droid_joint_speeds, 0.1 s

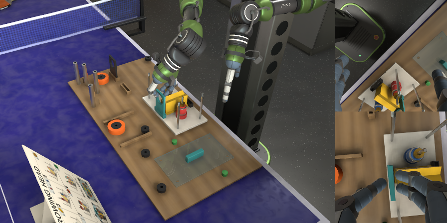R joints -54 17 69 -41 -78 -127, 426 104 122, -4 -32 -95, -100 0 4, 14, tips 0 -16 145, 12 15 146, -12 15 146. L joints -8 -44 133 -32 -63 -125, 242 250 179, 1 0 -100, 78 63 0, 126, tips 0 75 146, 12 -74 146, -12 -74 147. Torso joints 759. Base. Camera 948 938 901, -42 -62 -66, -84 54 2

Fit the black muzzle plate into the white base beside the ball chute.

[0.04, -0.29, 0.75, 0.06, -0.31, -0.20, 0.83, 0.000, -0.016, 0.000, 0.000, 0.019, 0.005, 0.000, 0.017, 0.005, -0.35, 0.07, -0.03, -0.15, -0.21, 0.26, 0.05, 0.000, -0.060, 0.000, 0.000, 0.060, 0.000, 0.000, 0.059, 0.000, 0.000, 0.000, 0.000, 0.00]
